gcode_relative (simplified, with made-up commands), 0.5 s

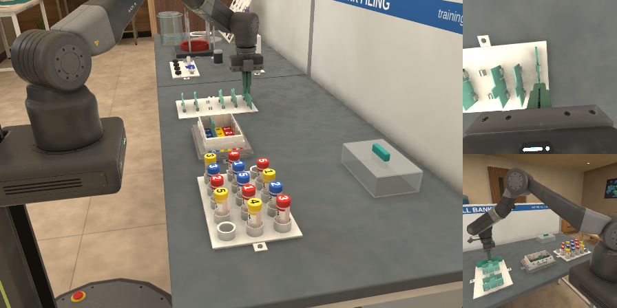R 568 454 55, -1 0 -100, 100 1 -1, 1. Base. Camera 288 -889 502, 14 88 -46, 98 -18 -3

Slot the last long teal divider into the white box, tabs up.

G91 G1 X-8.8 Y-18.3 Z70.4 A0.0 B0.0 C0.0 S0.4
